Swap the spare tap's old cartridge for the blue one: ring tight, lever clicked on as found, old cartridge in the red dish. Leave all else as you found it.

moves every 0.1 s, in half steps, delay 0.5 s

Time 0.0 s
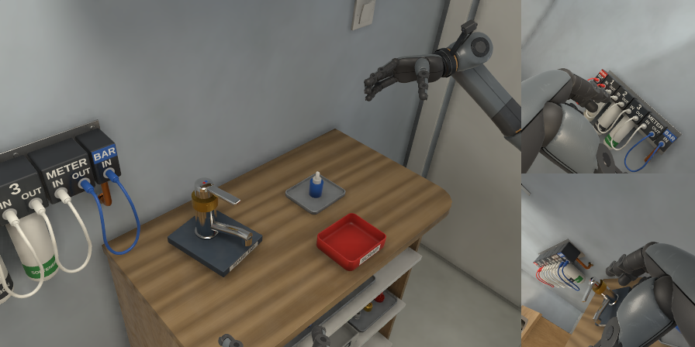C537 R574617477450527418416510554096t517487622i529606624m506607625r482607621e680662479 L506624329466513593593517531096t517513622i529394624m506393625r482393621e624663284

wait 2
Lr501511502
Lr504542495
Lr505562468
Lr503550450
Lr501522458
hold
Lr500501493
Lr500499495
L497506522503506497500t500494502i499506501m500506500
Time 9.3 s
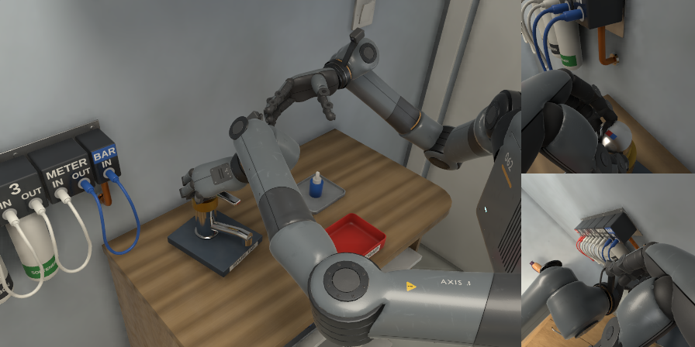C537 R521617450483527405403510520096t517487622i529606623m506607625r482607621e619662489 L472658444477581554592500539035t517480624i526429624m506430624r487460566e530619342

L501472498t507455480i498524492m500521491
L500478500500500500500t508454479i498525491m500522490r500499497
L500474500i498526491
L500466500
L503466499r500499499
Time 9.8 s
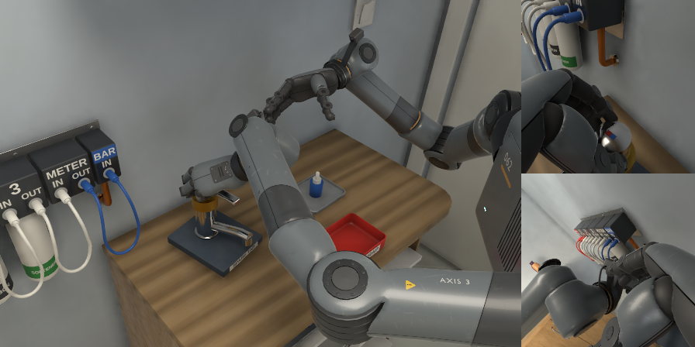C537 R521617450483527405403510520096t517487622i529606623m506607625r482607621e619662489 L472657445477581554592500539033t515479623i526429625m506430624r487460561e530618342

L503474499
L501486498
L498496499
hold
hold
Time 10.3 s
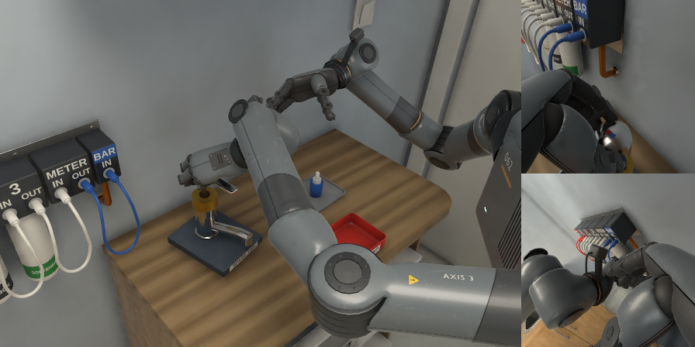C537 R521617450483527405403510520096t517487622i529606623m506607625r482607621e619662489 L472649445477581554592500539032t515478623i526429625m506430624r487459557e529615342

Rt500502501i500498501m500497500r500497500 L495496477502498501500
Rt500508502i499492501m500492500r501492500 L490494450504498499500
R499498496t500511501i499489501m500488500r501488500 L484496416507498498500
R498500495503500499500t500511501i499488500m500488500r501489500 L485496395506498500500e502516397
R489506496508506494500t500505501i500498500m500499500r500495500 L494496390506498500500
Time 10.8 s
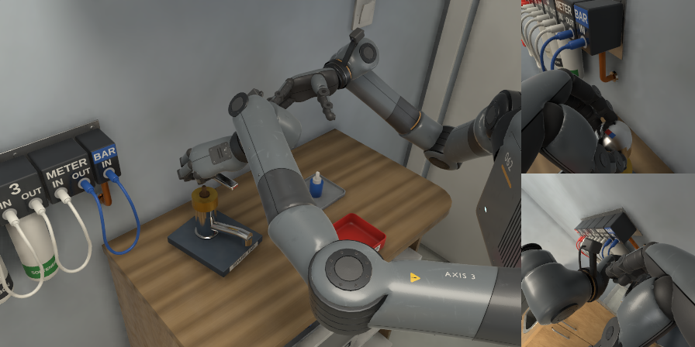C537 R521617450483527405403510520096t517487622i529606623m506607625r482607621e619662489 L472646445477581554592500539032t515478623i526429625m506430624r487458557e529613342

R476514496515514486500t500521501i499490501m500495500r500496500 L504498391
R456528493527524476500t500503500i500497500r500497500 L514502391502500501500t509455479r500499500
R438540489541532468500t500498499 L524506394
R426546487548538464500t500502499i500497500m500497500e427402551 L534510395498502499500
R420550487550542460500t501522498i499487500m500493500e398398532 L542512398
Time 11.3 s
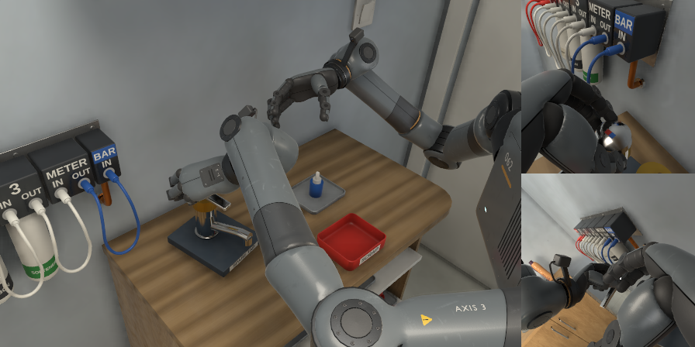C537 R521617449483527405403510520079t517499624i528594625m506595625r483595621e619662490 L469645428476579557591498541032t515478623i526429625m506430624r487458557e528615326

R417550488550544458500t500498500i500502500m500501500e372404504 L551516401494502498500
R416550492552544459500m500502500e359420474 L556516411492502499500
R414550491554544459500e349434441 L551514431492502497500
R415550488552542461500t500494499m500501500e358434421 L539512454494502498500
R417550484549540462500e371422407 L522508478
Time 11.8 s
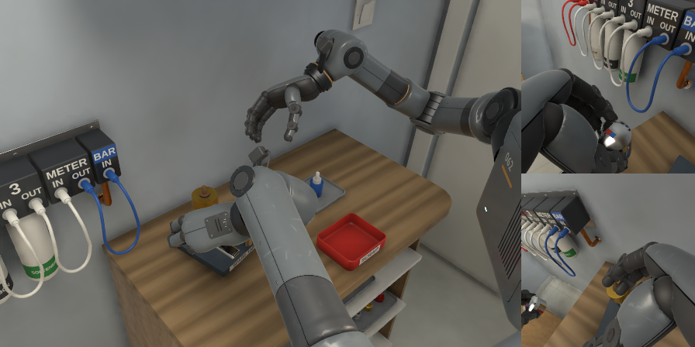C537 R505628448473562427417523551062t517509624i527586625m506589625r484590621e609644501 L475647396475578558591499540032t516478623i526428625m506430624r486457557e536615297

R423548484547536463500e385418391
R443536489537528473500e421436405 L500498500
R465522492525518483500e451454428
R484510497
R496502499503502499500
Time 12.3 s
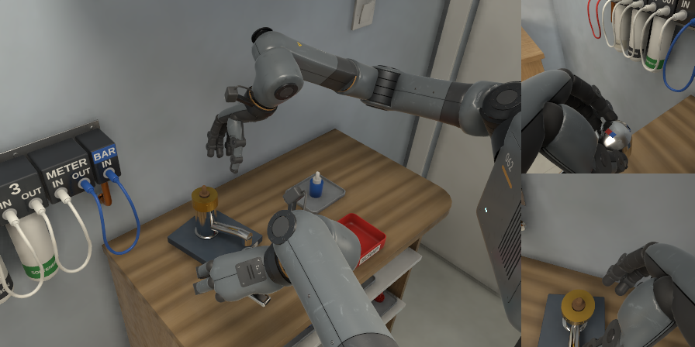C537 R485642447482593469450518585069t517504624i527590625m506589625r484590621e573623492 L487650378476581554592500539032t516478623i526428625m506430624r486457557e550610278

hold
L500500500
hold
L501500498
R502504501t500501500i500501500r500497500
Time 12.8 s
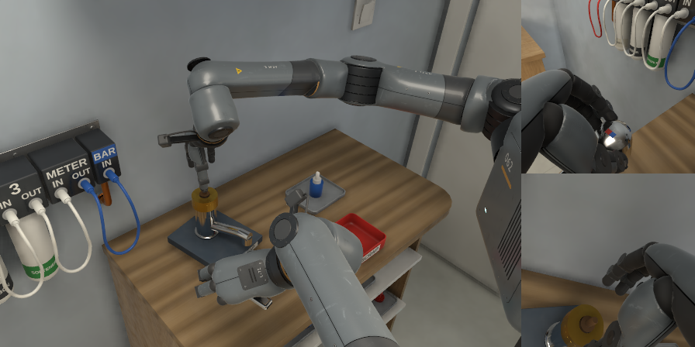C537 R472650446500600500472500596070t517503623i528590625m506590625r484590621e554609471 L488651377477581554592500539032t516478623i526428625m506430624r486457557e551610277

R502514501t500510500i500496500m500497500
R501528503t500503500i500499500m500498500r500498500e501502503
R503540503t500505500i500498500m500498500r500499500e504496508
R503544503t500498500i500499500e502498505
R503544503t500498500e501502503 Lt509455480
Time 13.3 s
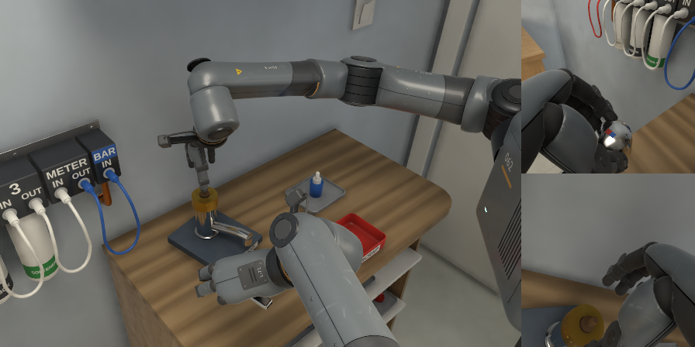C537 R472650446500600500473500596070t517503623i528590625m506590625r484590621e553609471 L488651377477581554592500539032t516478623i526428625m506430624r486457557e551610277

R501540503
R502532501
R502522501
R502516501
R500508500
